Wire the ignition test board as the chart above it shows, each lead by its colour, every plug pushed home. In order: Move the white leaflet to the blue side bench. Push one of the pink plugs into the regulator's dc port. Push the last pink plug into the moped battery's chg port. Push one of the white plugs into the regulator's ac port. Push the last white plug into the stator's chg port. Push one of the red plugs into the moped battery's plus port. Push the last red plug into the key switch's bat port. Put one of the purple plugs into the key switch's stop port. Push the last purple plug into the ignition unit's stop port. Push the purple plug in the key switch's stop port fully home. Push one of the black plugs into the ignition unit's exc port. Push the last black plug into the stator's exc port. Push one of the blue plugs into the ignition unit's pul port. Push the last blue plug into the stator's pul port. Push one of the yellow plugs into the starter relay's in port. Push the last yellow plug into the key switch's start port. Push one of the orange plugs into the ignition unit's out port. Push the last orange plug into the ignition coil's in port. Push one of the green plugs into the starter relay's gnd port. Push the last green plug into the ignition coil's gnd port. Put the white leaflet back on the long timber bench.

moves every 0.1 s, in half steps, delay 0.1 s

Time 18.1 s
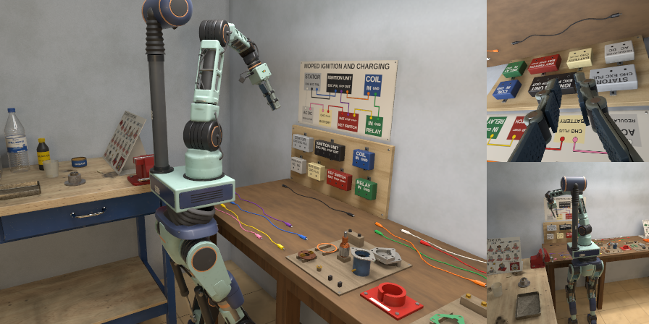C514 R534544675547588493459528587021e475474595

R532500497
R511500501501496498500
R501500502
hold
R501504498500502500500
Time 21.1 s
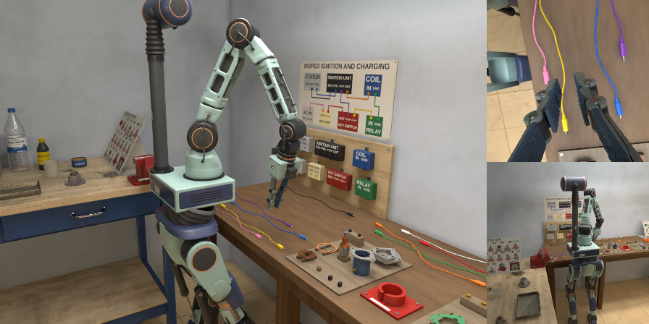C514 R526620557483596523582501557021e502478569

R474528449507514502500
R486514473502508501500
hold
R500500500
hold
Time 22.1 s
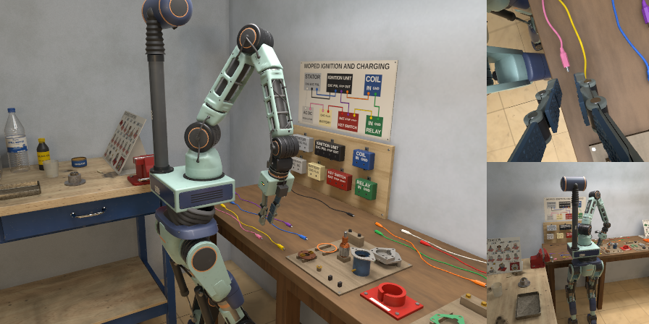C514 R520627546484594530588499547021e510483559

R480546539
R482548534500498500500
R488548524500498500500
R494540514500498500500
R497530505
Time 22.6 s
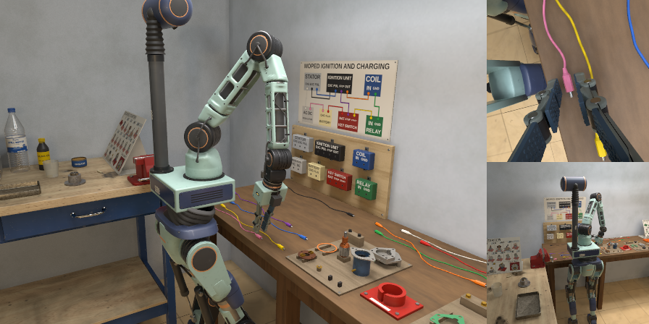C514 R516639555483594530587500550021e518489556

R500520500
R502514499
R500506500
hold
hold
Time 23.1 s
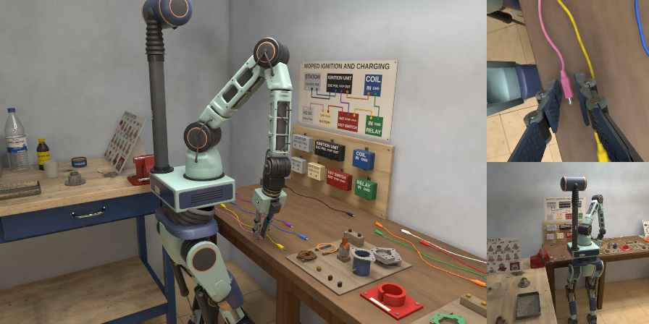C514 R515645555483594530587500550021e522493553

R500500500500500500479
hold
hold
hold
hold
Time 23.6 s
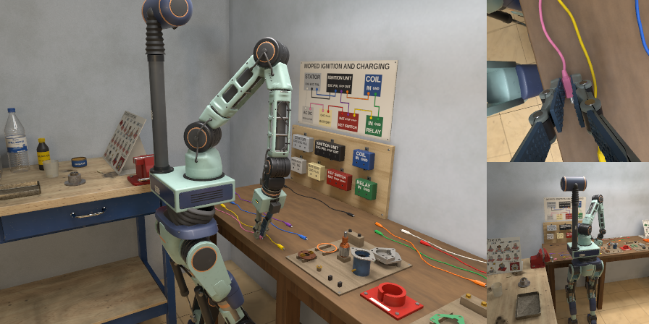C514 R515645555483594530587500550012e522493553

hold
R515478502500502500500
R536460505500506500500
R574464511500512500500
R605480513500518500500
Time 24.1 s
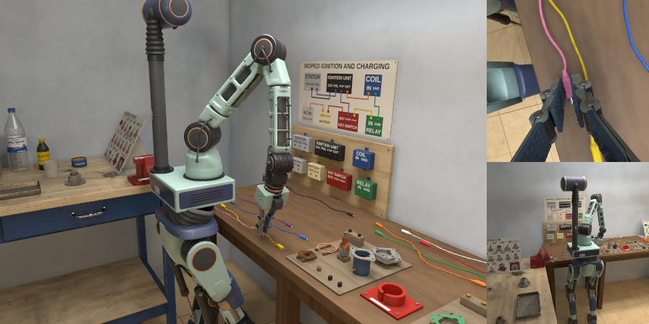C514 R519640556484594530588500548011e519490557

R620496507500522500500
R619504494500528500500
R585506456499536498500
R549506422501540498500
R515506417501534496500
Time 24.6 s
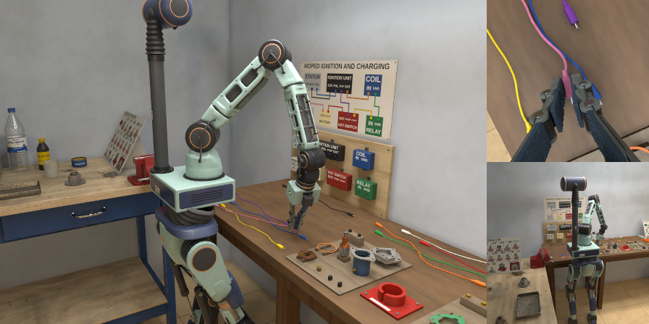C514 R547638554490594532596501527011e526495562

R495506437499522498500
R493516467498512499500
R497526488
R499524498
R500516500500500500515
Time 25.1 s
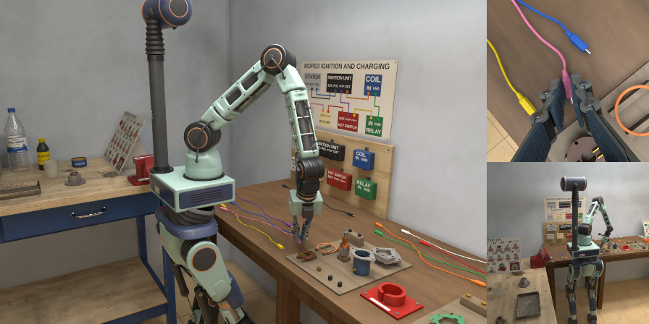C514 R548642540498594534600500508011e528499552

hold
R500502500
hold
R501496502498498501500
R501476502489500499500
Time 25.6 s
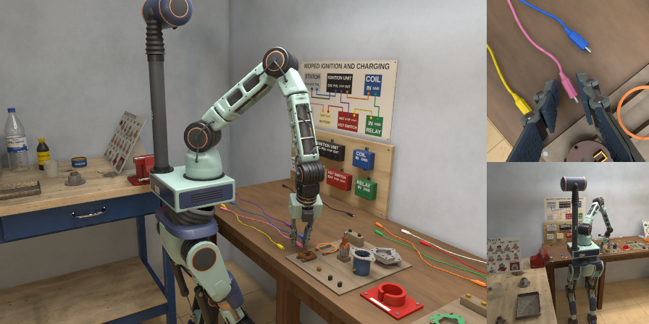C514 R548644540498594534600500508026e529501551

R501454502479500498500
R498452507462500498500
R498460509448500498500e448446614
R500470508445500496500e452462613
R502476508449500495500e466482609
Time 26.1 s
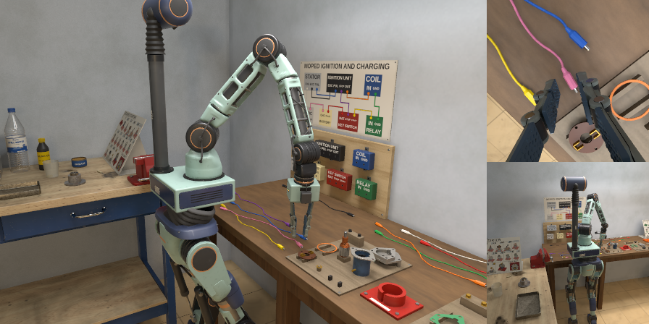C514 R548635541499600508600500508026e520489569

R502482506455500496500e479500614
R502486508462500498500e488516615
R502490506473500499500e491522598
R502496501485500498500
hold
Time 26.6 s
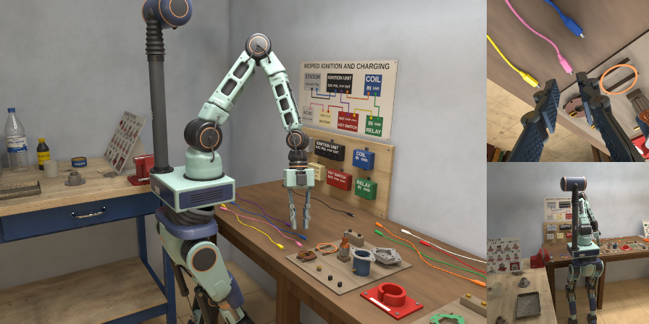C514 R548630543502596471600500508026e513489597

hold
hold
R498510501498488501495
R498524501498474501500
R498542501496464501500
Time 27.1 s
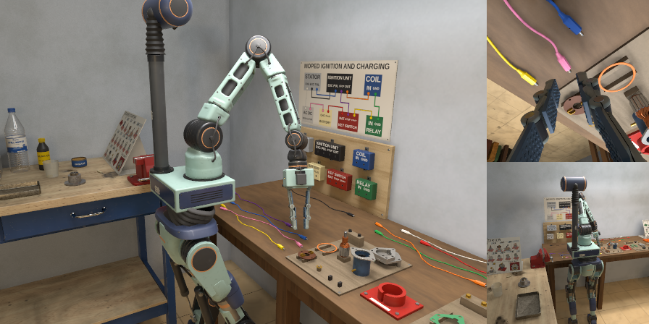C514 R548631543504595469599500512025e514490599

R499554502496462499500
R497550503498474499500
R499538502499488498500
R499526502
R500520500
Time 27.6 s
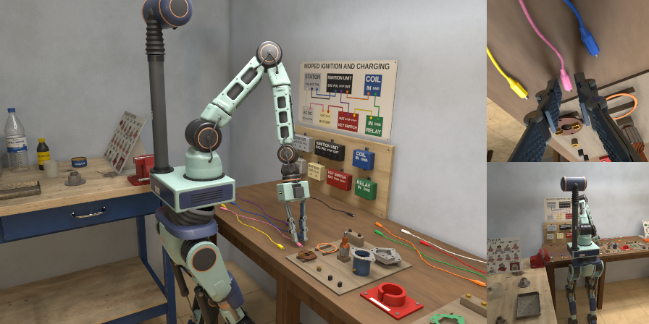C514 R548643543513594468593500536021e523495593

hold
R500504500
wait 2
R500502500
hold
R499502498
R499504498500500500490
R499504498500500500490
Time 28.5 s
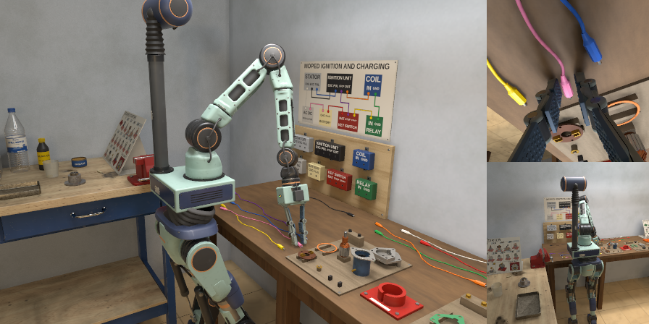C514 R548645543513594468593500536021e525496592

R500504500500500500490
R504504501500500500484
R502502501
hold
hold
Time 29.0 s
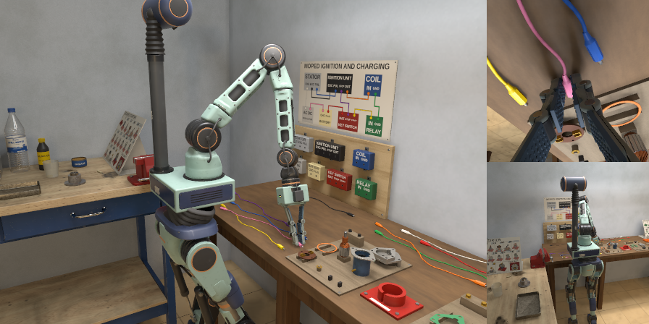C514 R547645543512594468593500536012e525497592

hold
R509474504
R519444507
R540422516
R566416528
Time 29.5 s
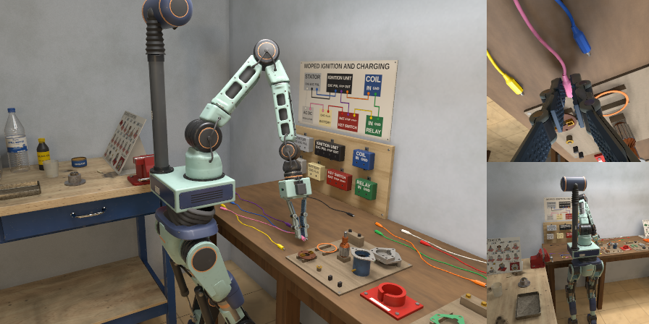C514 R550637544513594468593500536011e520493594

R582418536
R587420538
R589424538498504501500
R594424539500506500500
R591426537500508500500
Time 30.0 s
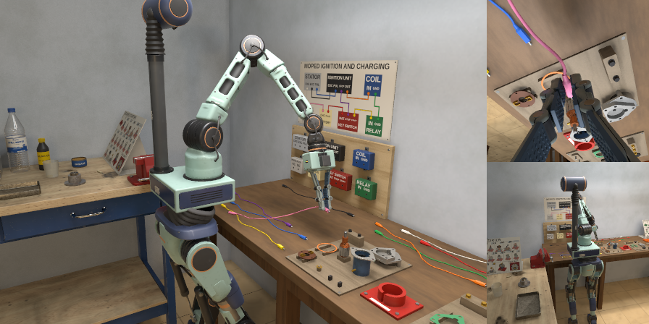C514 R572615554511594468594500535011e508489605

R592424539499508498500
R589426538498508499500
R592426541500508500500
R590428542500506500500
R587430545
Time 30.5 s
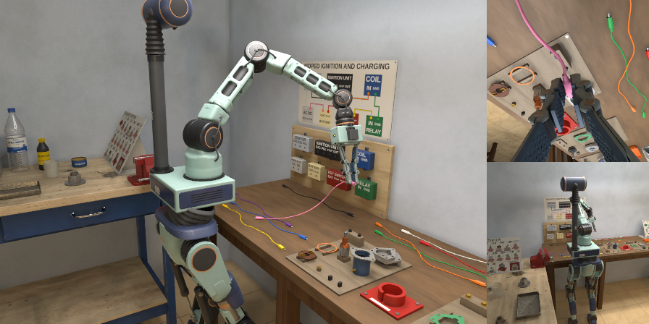C514 R597595565509594467596501528011e512494610

R575438562499496498500
R558450584499486498500
R522478602499472498500
R485504612502462499500
R460524611502458499500
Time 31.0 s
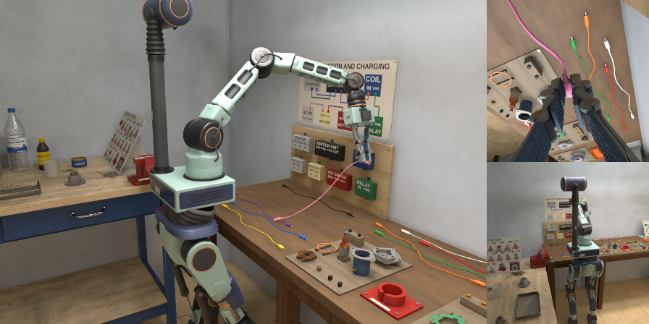C514 R610583586514594469591500541011e517499613

R450532605500458500500
R446538604500458500500
R446536604501458502500
R446536604501460502500
R447536602501460502500
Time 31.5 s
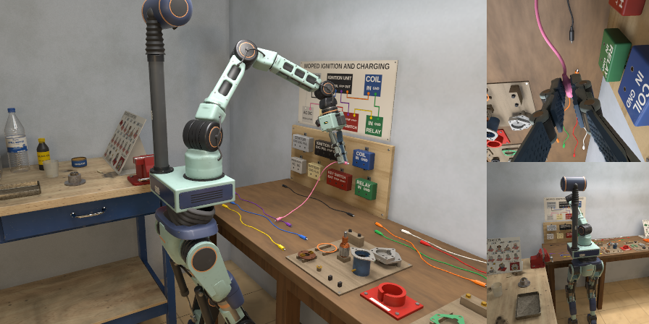C514 R597592615525594476568500573011e500492619

R446538604501458502500
R446536604502458501500
R446536604502456499500
R444536605500452500500
R444538607500450500500
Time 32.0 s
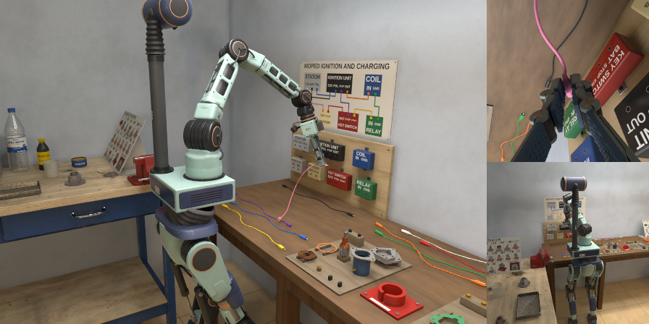C514 R582602643532594488534500594011e491490622

R444538607501450502500
R444536605502452501500
R445536602502452501500
R443536603502452499500
R446536604502452499500
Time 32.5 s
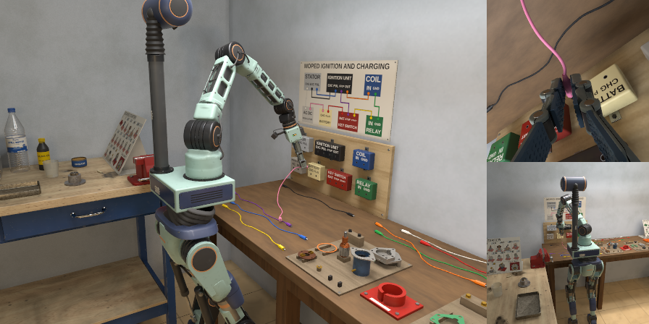C514 R566612672534594504488500599011e487492627

R446534600501452502500
R451532592501456502500
R458526574502464501500
R471518552502476499500
R487508526502486499500
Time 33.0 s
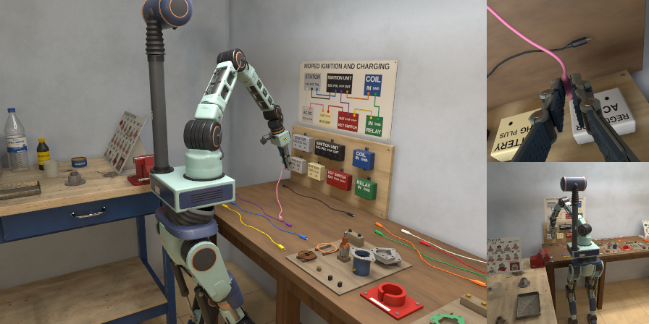C514 R554620694530594516453500588011e488498633

R496502509
R499500498501500502500
R499500498
hold
R502502501
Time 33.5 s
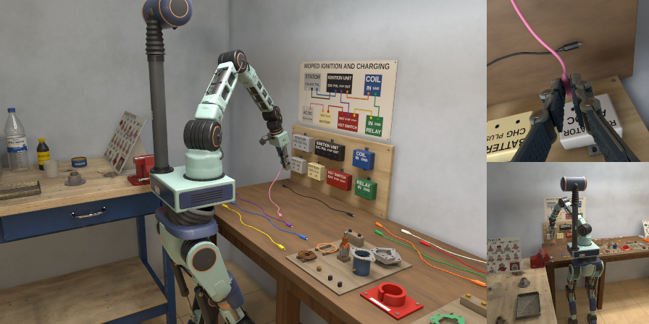C514 R552621698529594518448500586011e489499633

R513508503
R524516506
R532516510
R532512512
R524506512
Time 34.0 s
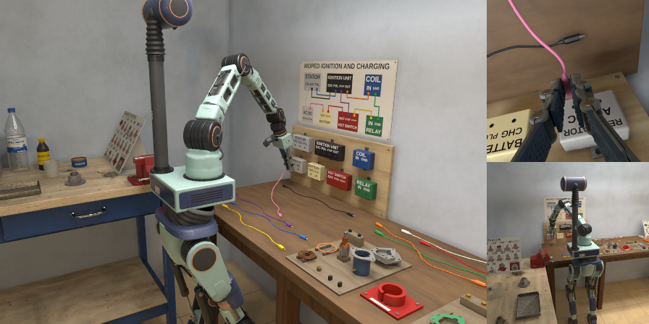C514 R558624700529594518448500586011e493502635

R517502510
R512500507
R510500508
R510500506
R510498506499500498500
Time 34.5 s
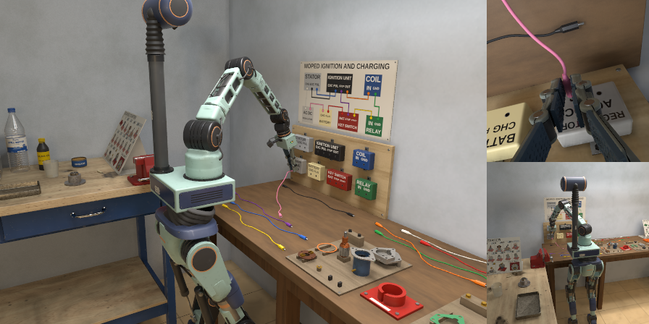C514 R561624702529594518448500586011e496505636

R510500508
hold
hold
R510500506
R513500509
R518500512
